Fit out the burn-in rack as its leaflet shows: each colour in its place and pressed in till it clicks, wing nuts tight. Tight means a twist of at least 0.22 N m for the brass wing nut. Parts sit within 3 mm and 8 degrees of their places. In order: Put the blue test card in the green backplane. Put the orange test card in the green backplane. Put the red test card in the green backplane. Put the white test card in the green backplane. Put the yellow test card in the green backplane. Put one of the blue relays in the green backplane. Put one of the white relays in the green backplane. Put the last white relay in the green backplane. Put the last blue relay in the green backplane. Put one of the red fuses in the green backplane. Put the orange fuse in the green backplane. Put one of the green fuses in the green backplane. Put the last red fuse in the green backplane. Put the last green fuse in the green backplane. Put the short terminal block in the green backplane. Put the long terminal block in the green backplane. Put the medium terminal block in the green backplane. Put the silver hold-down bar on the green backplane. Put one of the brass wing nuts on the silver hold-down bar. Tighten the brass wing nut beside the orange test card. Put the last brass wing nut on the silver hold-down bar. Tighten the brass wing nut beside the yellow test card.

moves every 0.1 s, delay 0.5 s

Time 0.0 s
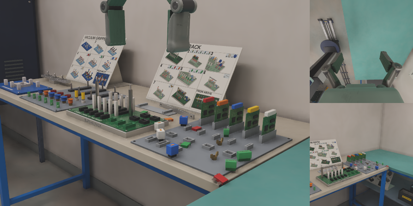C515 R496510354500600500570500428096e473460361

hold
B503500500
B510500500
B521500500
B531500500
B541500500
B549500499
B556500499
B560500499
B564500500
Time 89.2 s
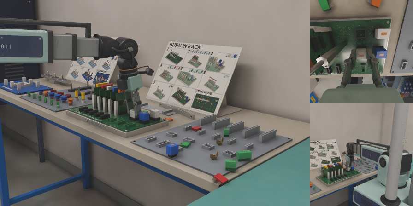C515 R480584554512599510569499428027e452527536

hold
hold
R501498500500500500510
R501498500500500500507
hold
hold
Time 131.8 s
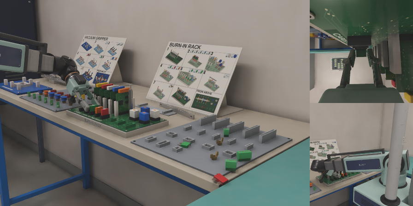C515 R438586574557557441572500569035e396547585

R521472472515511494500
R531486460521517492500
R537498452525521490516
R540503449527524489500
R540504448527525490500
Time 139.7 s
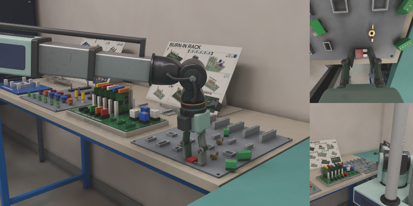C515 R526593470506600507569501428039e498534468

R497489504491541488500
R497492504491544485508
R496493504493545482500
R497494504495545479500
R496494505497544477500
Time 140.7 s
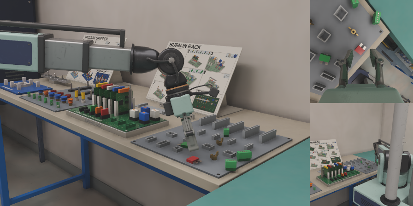C515 R524584472530592474481479404047e482530486

R499498501502512490500
hold
hold
R500500500
hold
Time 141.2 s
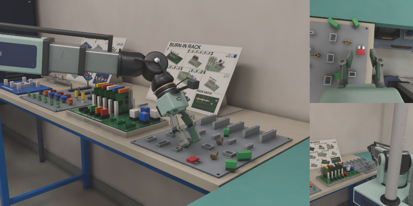C515 R523582474544578455431497427047e473534496

R500501500
R501508499
R502515498
R503520497500501499500
R503520497
R502519498
R502516498
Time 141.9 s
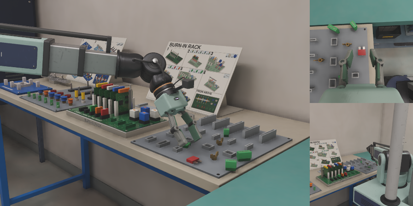C515 R523582474544577454428500431047e473535497

R501510499
hold
hold
R500500500500500501460
R500500500500500501460
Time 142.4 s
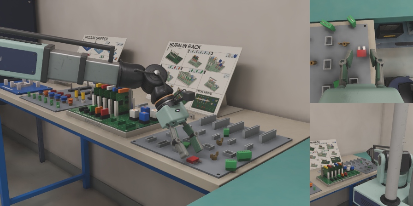C515 R524591473545576453427501431047e474543496

R500500500500500500460
R500500500500500500470
hold
hold
hold
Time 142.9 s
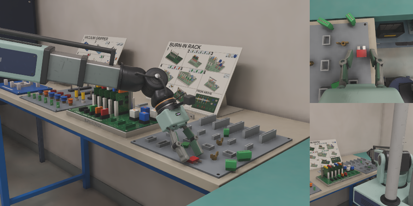C515 R524592473544577453427500431029e474544496

hold
R498489502499499500500
R495479506498496502500
R484474519492488507500
R472478532486479512500
R462484543482472516500
R458489549480469518500
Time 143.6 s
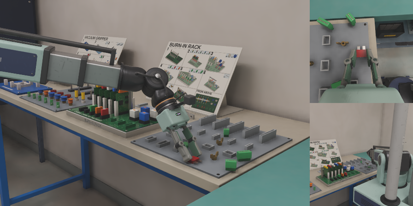C515 R524591473544576453427500431028e474543496

R457491550479469519500
R457492551479469519500
R456492551479469519500
R456493551478468520500
R457493551478468520500
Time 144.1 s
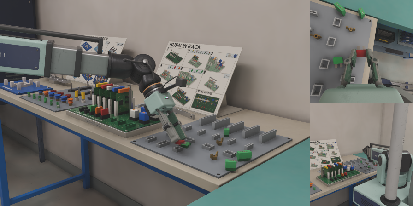C515 R511582487546575452456473415028e461536508

R457493551478469520500
R457492551478470520500
R456492551478470521500
R457492551478470521500
R457493551477470521500
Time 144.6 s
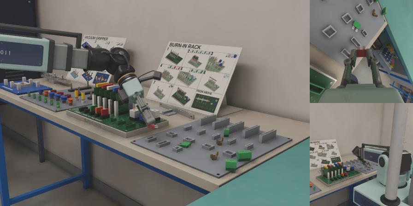C515 R491579511548572450512438422028e442534528

R457493551477470521500
R457493551477470522500
R457493551477471522500
R456493551477471522500
R456493552477471522500
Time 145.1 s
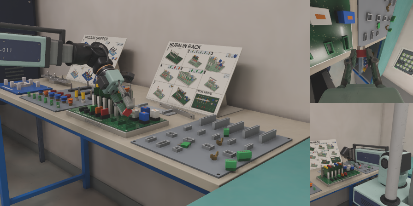C515 R471575534550570448562430465028e425532547

R457493552476472522500
R457493552476472522500
R458496550477473522500
R463509544480477519500
R471523535484482515500
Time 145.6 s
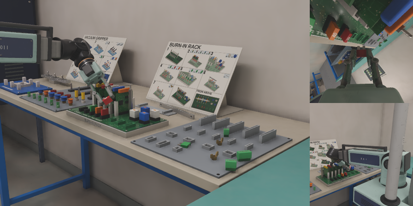C515 R451571557552567447585453524028e408530567

R483531522490489510500
R493530510
R498520503499498502500
hold
hold
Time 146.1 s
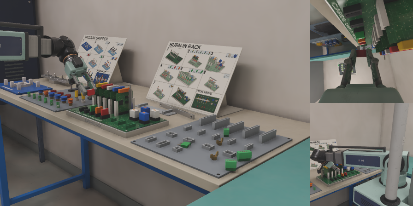C515 R433573578553564445575494565028e394533586

hold
hold
R501501499
hold
R501502499
